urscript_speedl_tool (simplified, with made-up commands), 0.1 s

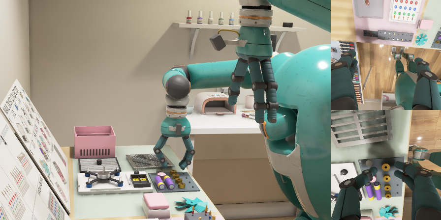R 44 443 1312, -1 100 1, 98 1 19, 37, tips 0 -28 145, 12 26 147, -12 26 146. L 161 163 834, 0 100 0, -25 0 97, 126, tips 0 75 145, 12 -74 147, -12 -74 147. Base. Camera 481, 1 21 98, 100 -4 0

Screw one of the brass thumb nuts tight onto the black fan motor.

right: speedl(in_tool([-0.003, -0.011, 0.025, 0.00, 0.00, 0.00]), a=5)
right: rq_move(196)
right: set_thumb([0.000, 0.000, 0.000])
right: set_index([0.000, 0.000, 0.000])
right: set_middle([0.000, 0.000, 0.000])
left: speedl(in_tool([0.000, 0.000, 0.000, 0.00, 0.00, 0.00]), a=5)
left: rq_move(0)
left: set_thumb([0.000, 0.000, 0.000])
left: set_index([0.000, 0.000, 0.000])
left: set_middle([0.000, 0.000, 0.000])
set_base([0.000, 0.000, 0.00])
